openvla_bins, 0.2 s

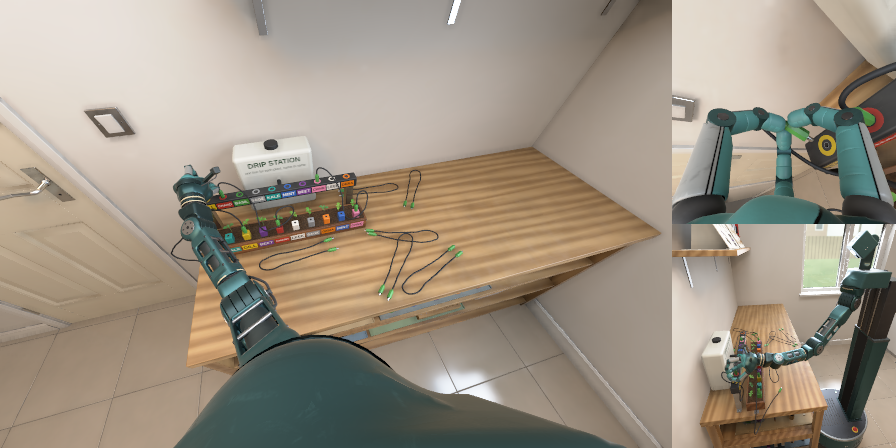R -457 -142 745, -38 -43 82, 14 85 51, 7, tips 0 -8 134, 12 7 139, -12 7 139. Base. Camera 708, 0 -64 -77

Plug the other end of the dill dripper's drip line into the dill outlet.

126 133 137 128 129 129 0 128 128 128 128 128 128 128 128 128 128 128 128
